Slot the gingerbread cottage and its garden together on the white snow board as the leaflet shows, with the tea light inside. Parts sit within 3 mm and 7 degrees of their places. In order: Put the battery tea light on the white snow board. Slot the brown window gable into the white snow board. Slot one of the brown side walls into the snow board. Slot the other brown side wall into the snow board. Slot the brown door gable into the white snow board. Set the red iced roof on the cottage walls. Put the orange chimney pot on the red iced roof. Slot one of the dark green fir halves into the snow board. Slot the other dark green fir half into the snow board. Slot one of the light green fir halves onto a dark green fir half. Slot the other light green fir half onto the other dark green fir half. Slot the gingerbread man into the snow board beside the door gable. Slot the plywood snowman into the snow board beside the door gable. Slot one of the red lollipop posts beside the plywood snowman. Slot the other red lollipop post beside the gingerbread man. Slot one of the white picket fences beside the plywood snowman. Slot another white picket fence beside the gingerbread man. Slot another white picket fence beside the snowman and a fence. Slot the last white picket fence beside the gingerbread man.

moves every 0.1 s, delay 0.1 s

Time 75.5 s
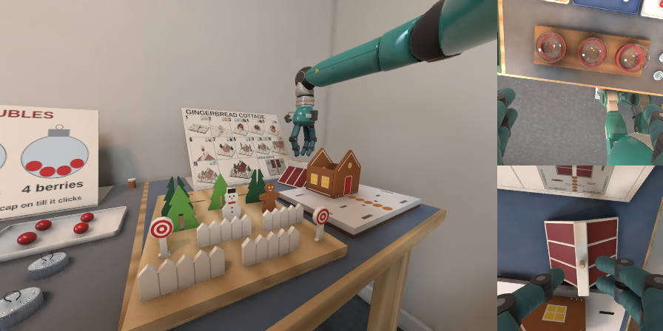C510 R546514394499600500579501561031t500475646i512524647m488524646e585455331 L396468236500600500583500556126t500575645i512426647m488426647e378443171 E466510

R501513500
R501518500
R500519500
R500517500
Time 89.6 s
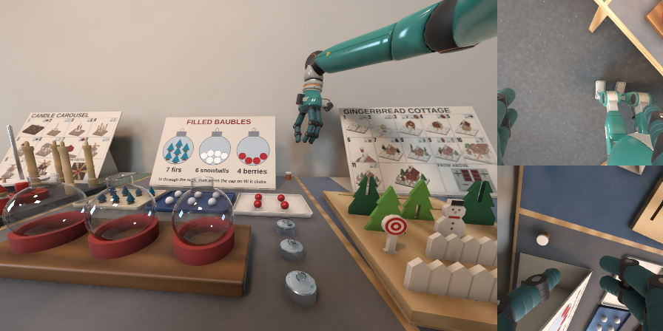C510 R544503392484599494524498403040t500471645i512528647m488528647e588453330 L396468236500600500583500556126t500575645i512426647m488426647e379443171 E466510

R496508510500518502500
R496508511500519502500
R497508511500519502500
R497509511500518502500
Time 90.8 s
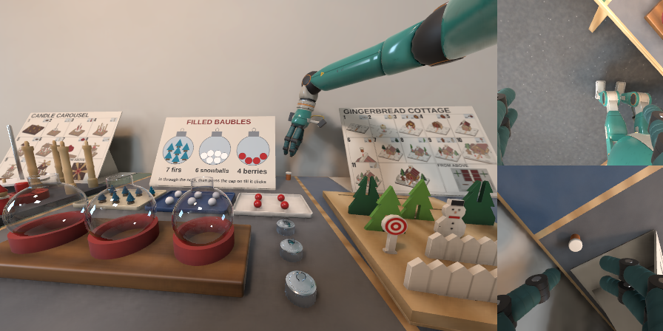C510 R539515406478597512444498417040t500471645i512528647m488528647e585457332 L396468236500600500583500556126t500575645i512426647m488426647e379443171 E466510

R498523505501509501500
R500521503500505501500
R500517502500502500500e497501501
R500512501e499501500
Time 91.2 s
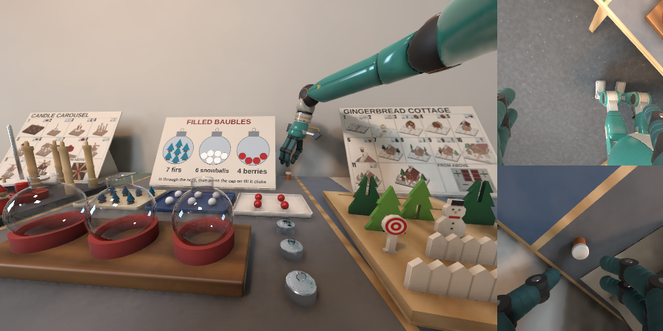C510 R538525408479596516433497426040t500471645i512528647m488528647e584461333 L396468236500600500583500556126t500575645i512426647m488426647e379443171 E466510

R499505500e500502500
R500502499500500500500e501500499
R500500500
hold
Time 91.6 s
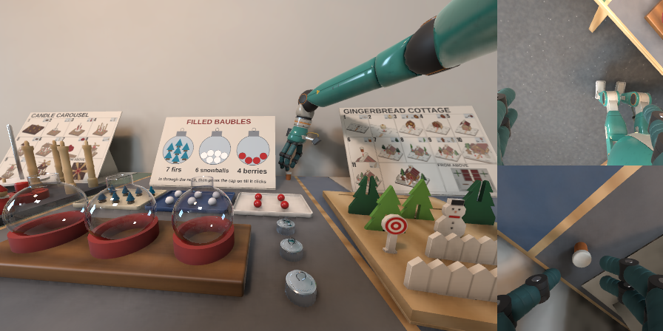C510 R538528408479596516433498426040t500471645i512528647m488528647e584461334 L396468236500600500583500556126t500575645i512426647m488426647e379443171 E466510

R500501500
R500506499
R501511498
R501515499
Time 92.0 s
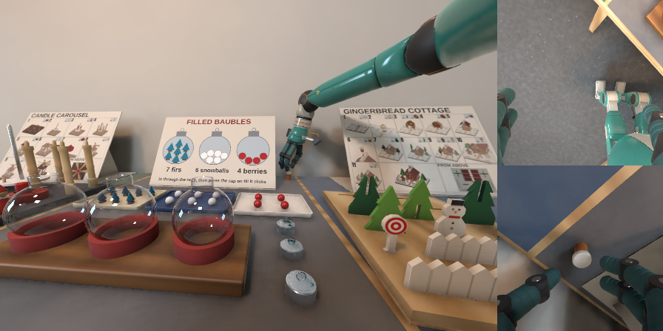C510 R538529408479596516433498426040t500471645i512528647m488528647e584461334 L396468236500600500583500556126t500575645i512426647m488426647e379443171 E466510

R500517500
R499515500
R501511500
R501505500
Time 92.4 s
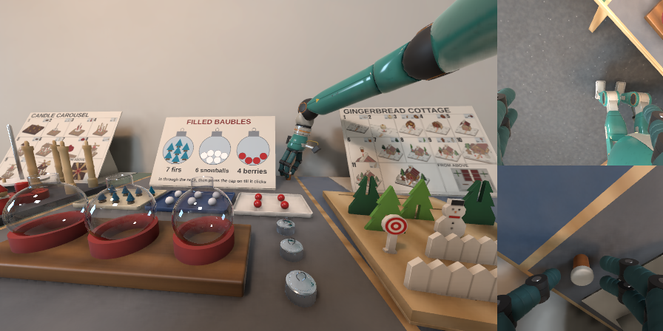C510 R538535408479596516433498426040t500471645i512528647m488528647e584463334 L396468236500600500583500556126t500575645i512426647m488426647e379443171 E466510

hold
hold
R500500500t500508500i500491500m500491500
Rt500512500i500488500m500488500
Rt500512500i500487500m500488500
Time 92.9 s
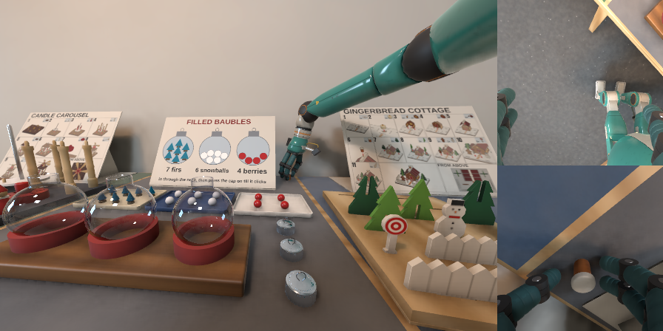C510 R538537408479596516433498426037t500473645i512527647m488526647e584464334 L396468236500600500583500556126t500575645i512426647m488426647e379443171 E466510

Rt500503499i500497499m500497499
Rt500512496i500490497m500490497
Rt500502499i500498499m500498499
Rt500511496i500491497m500491497
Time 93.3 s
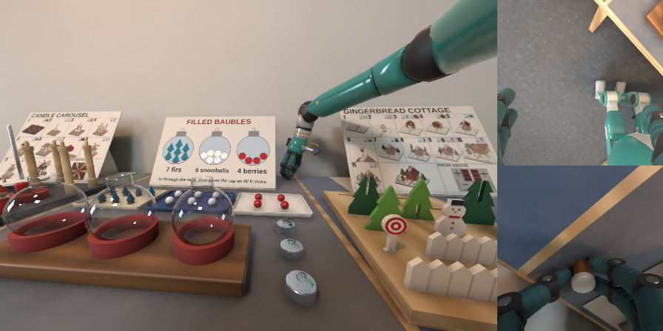C510 R538537408479596516433498426014t500484644i512515646m488516646e584464334 L396468236500600500583500556126t500575645i512426647m488426647e379443171 E466510

Rt500518491i500484493m500486494
Rt500524487i500480491m500481492
Ri500480491
R500497500i500479491
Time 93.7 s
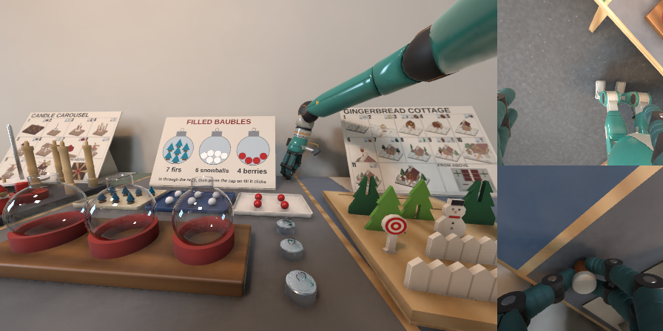C510 R538537408479596516433498426006t500489643i512513645m488511644e584464334 L396468236500600500583500556126t500575645i512426647m488426647e379443171 E466510

R500491500
R500483500
R500475500
R500466500
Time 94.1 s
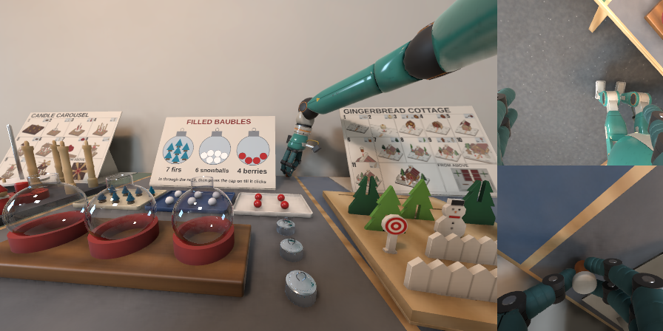C510 R538533408479596516433498426005t500489643i512512646m488511645e584462334 L396468236500600500583500556126t500575645i512426647m488426647e379443171 E466510

R499457500t500520489i500481491m500485493
R500452500
R500449500
R500447500
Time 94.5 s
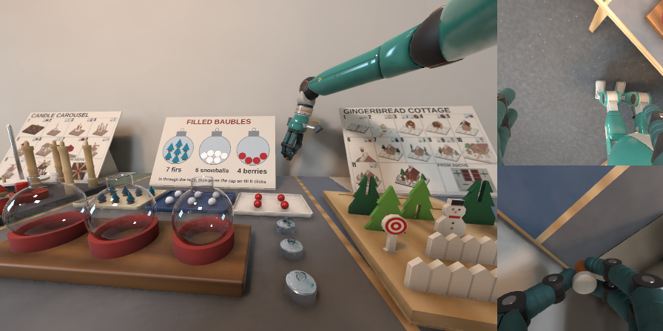C510 R538515408479596516433498426005t500489643i512512646m488511645e585457332 L396468236500600500583500556126t500575645i512426647m488426647e379443171 E466510

R500447500
R500448500
R499448500e486483502
R499448500t500519490m500486494
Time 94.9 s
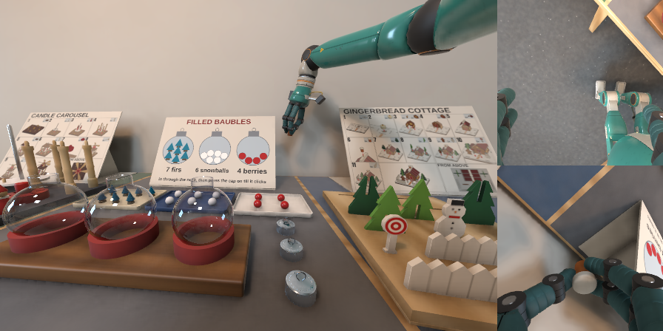C510 R538493408479596516432498426005t500489643i512512646m488511645e582452333 L396468236500600500583500556126t500575645i512426647m488426647e379443171 E466510

R500450499
R500457497500498500500
R498465494500495500500
R497475490500492499500
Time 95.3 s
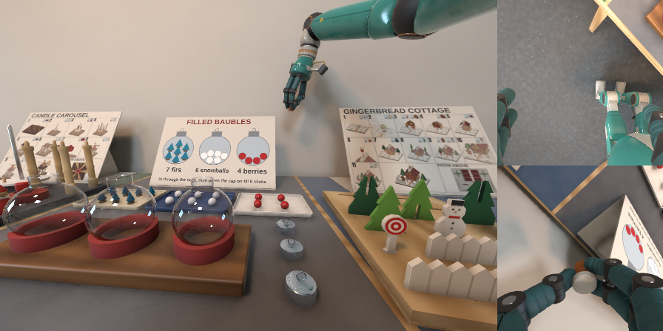C510 R538471407478596516433497426005t500489643i512512646m488511645e575445334 L396468236500600500583500556126t500575645i512426647m488426647e379443171 E466510

R496482487500488500500
R496489484500485500500
R495494480500483500500
R495497479500482500500
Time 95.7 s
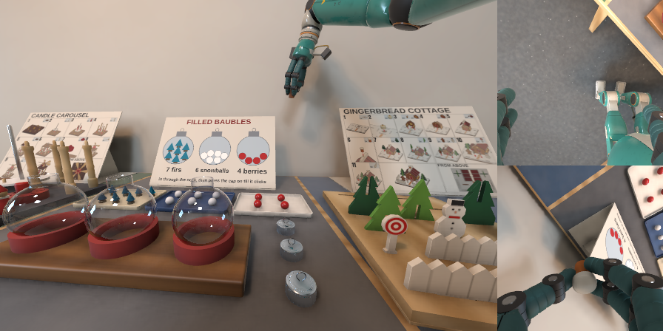C510 R536463402476596512447498415005t500489643i512512646m488511645e574442333 L396468236500600500583500556126t500575645i512426647m488426647e379443171 E466510

R495499479500482500500
R494500479500482500500
R494501478499482500500
R494500478499481500500
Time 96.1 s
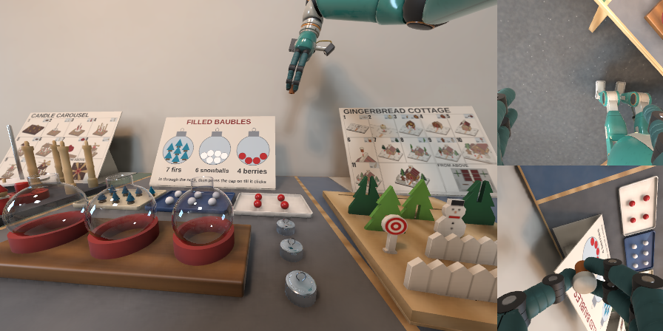C510 R534462392474596506471498404005t500489643i512512646m488511645e579443331 L396468236500600500583500556126t500575645i512426647m488426647e379443171 E466510

R494500479500481500500
R494500479500482500500
R495500479499482500500
R495500480499483500500
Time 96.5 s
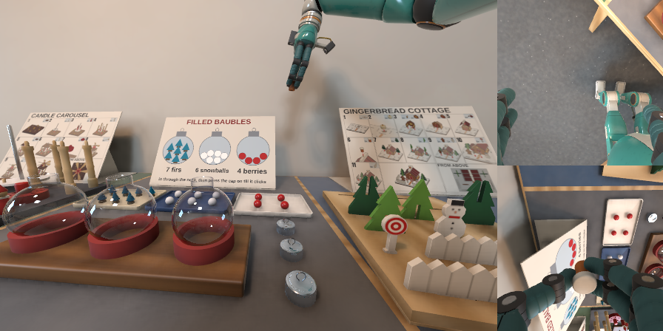C510 R531462383474597499498498400005t500489643i512512646m488511645e582443330 L396468236500600500583500556126t500575645i512426647m488426647e379443171 E466510

R495500483500485500500
R496500486500488500500
R497500490499491500500
R498500492499493501500
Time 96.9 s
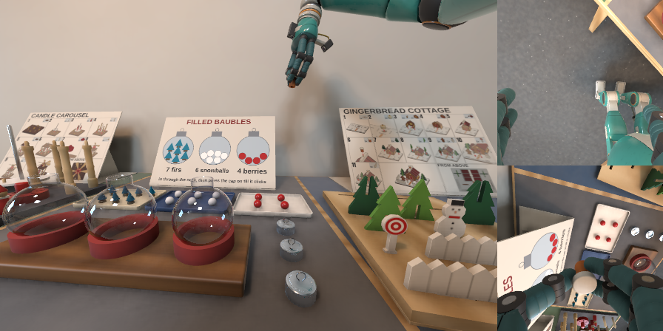C510 R529462375475597493521498402005t500489643i512512646m488511645e584444329 L396468236500600500583500556126t500575645i512426647m488426647e379443171 E466510

R498500494500495501500
R499500497500497500500
hold
hold
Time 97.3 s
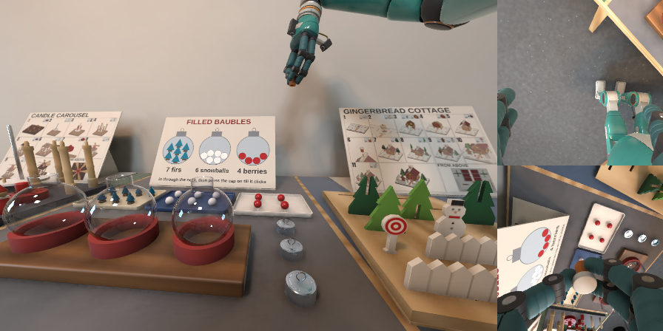C510 R529462372476596490529498404005t500489643i512512646m488511645e584444329 L396468236500600500583500556126t500575645i512426647m488426647e379443171 E466510

hold
B499500497
B498500489
B496500478
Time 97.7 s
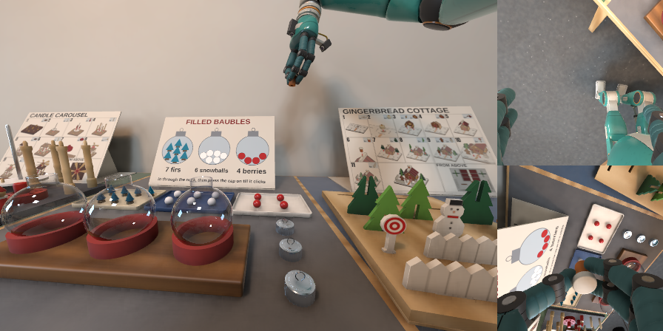C510 R529462372476596490529497404005t500489643i512512646m488511645e584444329 L396468236500600500583500556126t500575645i512426647m488426647e379443171 E466510

B494499467
B491499456
B489500446
B488500438
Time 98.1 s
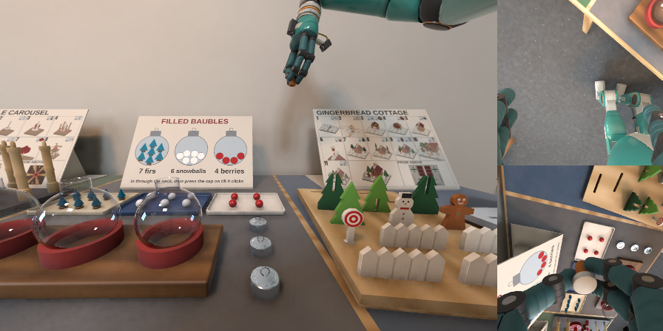C510 R533460376476596490526497404005t500489643i512512646m488511645e584441333 L397465242500600500584500554126t500575645i512426647m488426647e378441176 E466510

B487500432
B486500427
B486500423
B485500422
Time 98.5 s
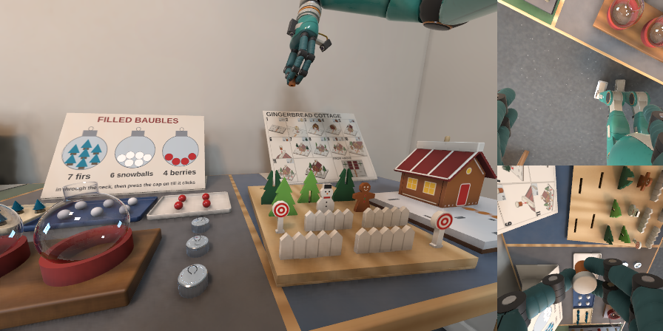C510 R535462370475596491525497403005t500489643i512512646m488511645e585444327 L397468239500600500585500553126t500575645i512426647m488426647e377443172 E466510

Rt500518491i500480490 B485500422
B486500424
B487500428
B487500434
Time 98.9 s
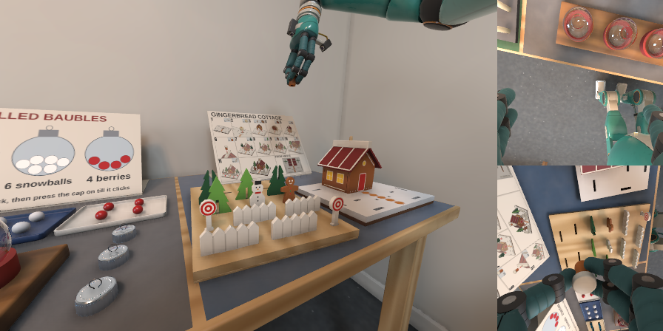C511 R539459370475596492523497403005t500489643i512512645m488511645e588441326 L398465241500600500586500551126t500575645i512426647m488426647e377441175 E466510

B488499441
B490499449
R500500500 B492500458
Rm500487495 B495500469
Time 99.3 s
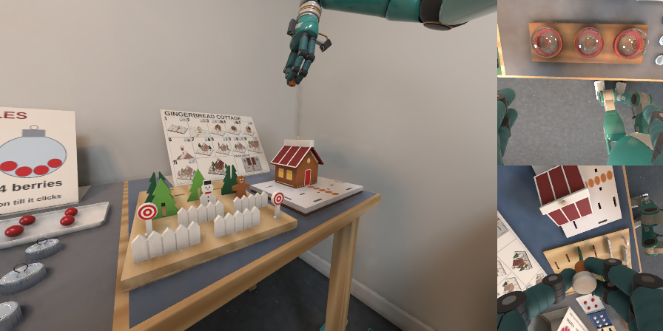C510 R531460370475596491527497404005t500489643i512512645m488511645e584442328 L396466236500600500584500555126t500575645i512426647m488426647e377441170 E466510

B497500481
hold
hold
hold
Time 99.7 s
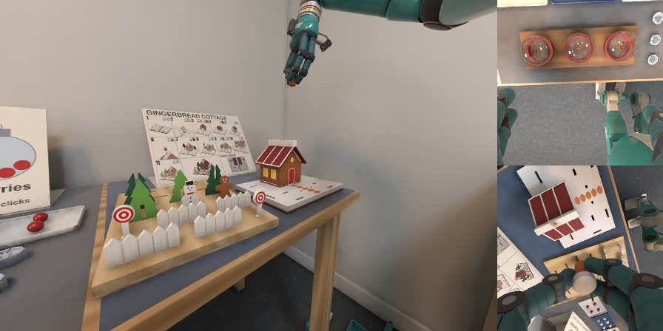C510 R530463368475596490528497404005t500489643i512512645m488511645e585445324 L396469233500600500583500556126t500575645i512426647m488426647e378445168 E466510

Rt500517492i500481491
hold
hold
R499503503500500499500t500517492i500482491m500489495
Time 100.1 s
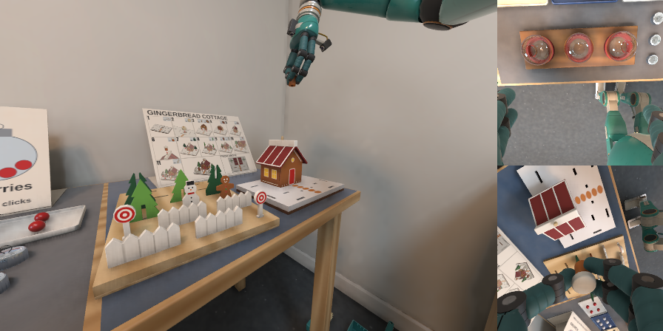C510 R530463368476596490528497404005t500488643i512512645m488510645e585445324 L397469233500600500583500556126t500575645i512426647m488426647e378445168 E466510

R497508507501500497500
R496515512501500496500t500516492
R495522516501500495500m500490496
R494532518501500494500t500516493i500483492
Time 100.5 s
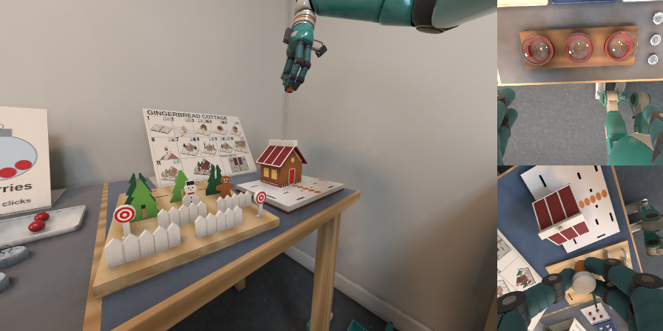C510 R529468371480598491528497404006t500488643i512512645m488510645e583446325 L396469233500600500583500556126t500575645i512426647m488426647e378445168 E466510

R494538518501499494500
R496539514501499495500
R497537509501500497500
R498531505t500514493i500484492m500491496
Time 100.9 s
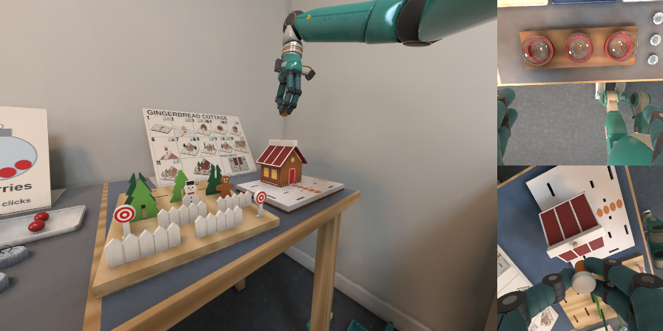C510 R527484378488599492528496404006t500488644i512512646m488511645e579450329 L396469233500600500583500556126t500575645i512426647m488426647e378445168 E466510

R500524502m500492497
R500517500501500500500t500513494i500485493
R500511500
R500505500
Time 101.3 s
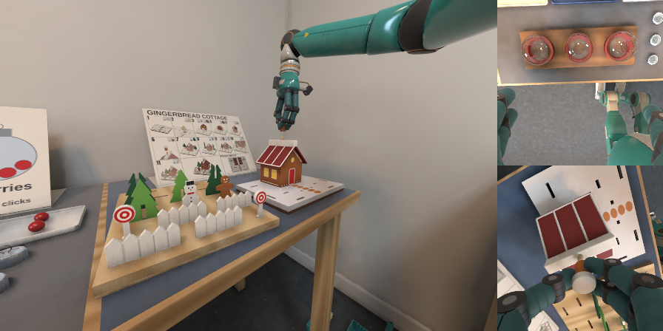C510 R527494379489599493528496404006t500488644i512512646m488511645e581453329 L397469233500600500583500556126t500575645i512426647m488426647e378445168 E466510

Rt500512495i500486493m500492497
hold
hold
hold
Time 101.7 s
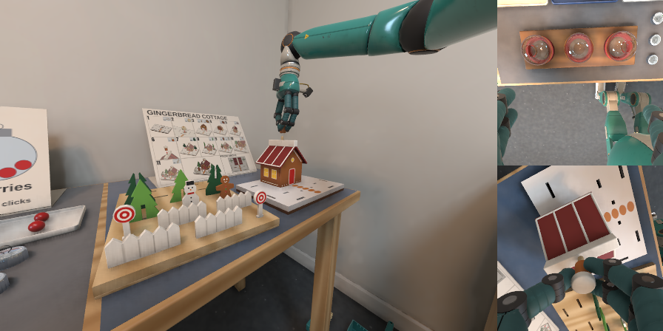C510 R527495379489599493528497404006t500488644i512512645m488511645e581453329 L396469233500600500583500556126t500575645i512426647m488426647e378445168 E466510

R500500500501500501500t500512495i500487494m500493498
R500501500501500502500
R500503500501500502500t500511495
R500505500m500494497
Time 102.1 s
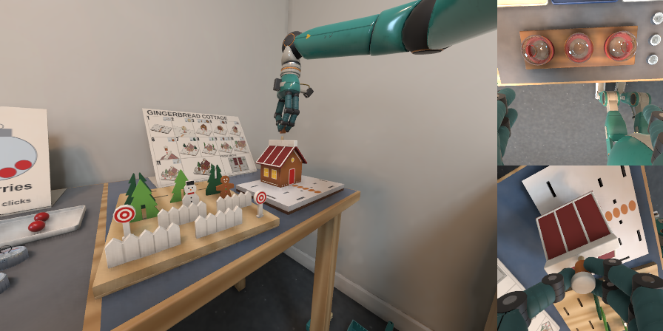C510 R527495379487599494528498404006t500488644i512512645m488511646e582453328 L397469233500600500583500556126t500575645i512426647m488426647e378445168 E466510

R500507500t500510495i500488494
R499508500m500495498
R500507500
R500504500t500513494i500486493m500492497
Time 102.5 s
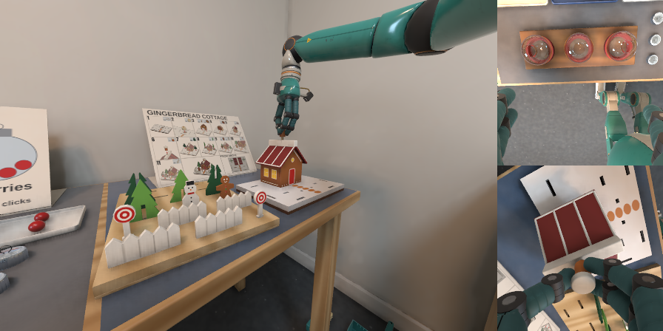C510 R527498379487599494528498404006t500488644i512512645m488511645e583454328 L396469233500600500583500556126t500575645i512426647m488426647e378445168 E466510

Rt500515493i500485493m500491496
Ri500484493m500490496
hold
R500500500m500491496
R500502500
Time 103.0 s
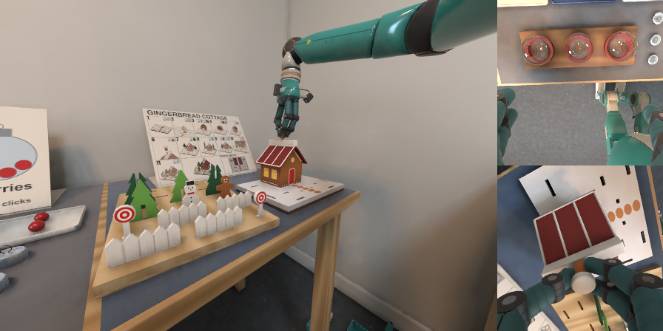C510 R527498379487599494528498404006t500488644i512512645m488511645e583454328 L396469233500600500583500556126t500575645i512426647m488426647e378445168 E466510

R500504500
R500504500
R500504500
hold
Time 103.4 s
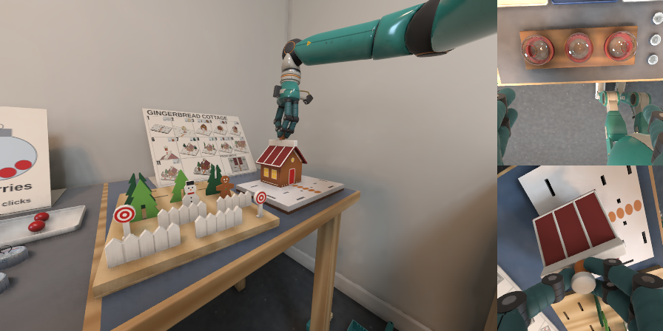C510 R527500379486599495528499404006t500488644i512512645m488511645e584454328 L396469233500600500583500556126t500575645i512426647m488426647e378445168 E466510

hold
Rt500511495i500488494m500493497
Rt500504498i500496498m500498499
Rt500499500i500501500m500501500
Rt500498500i500502500m500502500
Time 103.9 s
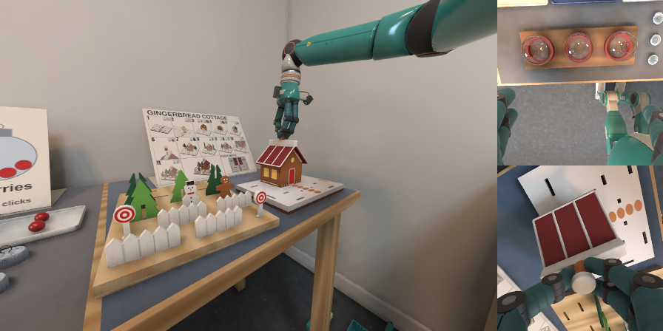C510 R527500379486599495528499404006t500488644i512512645m488511645e584455328 L396469233500600500583500556126t500575645i512426647m488426647e378445168 E466510

Rt500497500i500503500m500503500
Rt500496500i500504500m500504500
Rt500486501i500514501m500515501
Rt500488501i500512501
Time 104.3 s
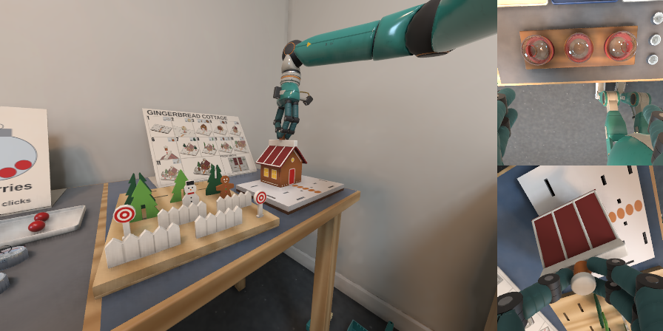C510 R527500379487599494528499404013t500484644i512515645m488514645e584455328 L396469233500600500583500556126t500575645i512426647m488426647e378445168 E466510

Rt500491501m500510501
hold
R500499500
R500496500t500499500i500501500
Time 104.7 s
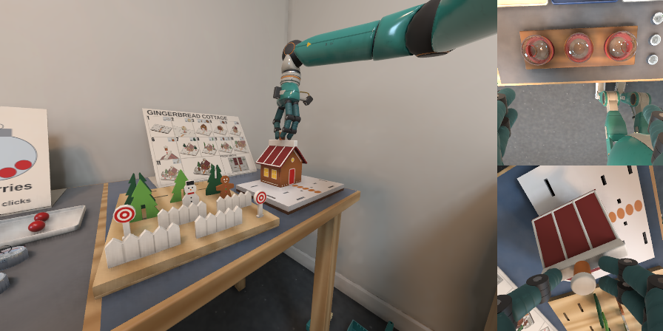C510 R527500379487599494528499404037t500472645i512527646m488527646e584455328 L396469233500600500583500556126t500575645i512426647m488426647e378445168 E466510

R500491500
R500487500
R500484500
R500487500
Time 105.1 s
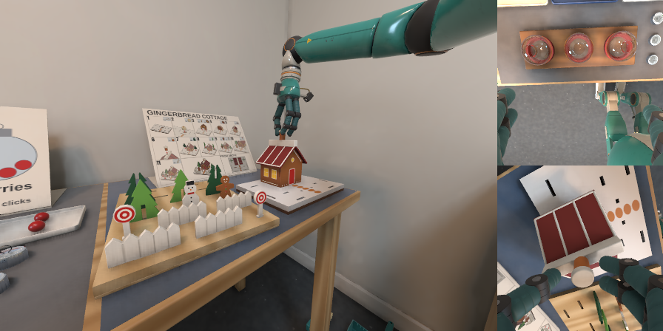C510 R527497379486599495528499404039t500472645i512528646m488527646e583454328 L396469233500600500583500556126t500575645i512426647m488426647e378445168 E466510

R500491500
hold
hold
hold
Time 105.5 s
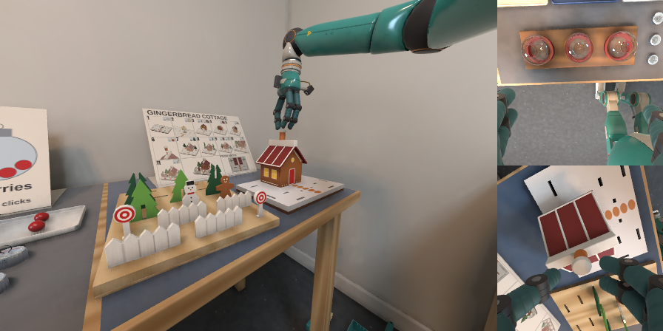C510 R527493379486599495528499404039t500471645i512528646m488527646e582453328 L396469233500600500583500556126t500575645i512426647m488426647e378445168 E466510

hold
R497495499t500503500i500496500m500496500
R493491497500499500500t500511500i500489500m500489500
R485494492500497499500t500506499i500495499m500495499e493496502
R477500487500496497500t500501500i500498500m500498500e489497504
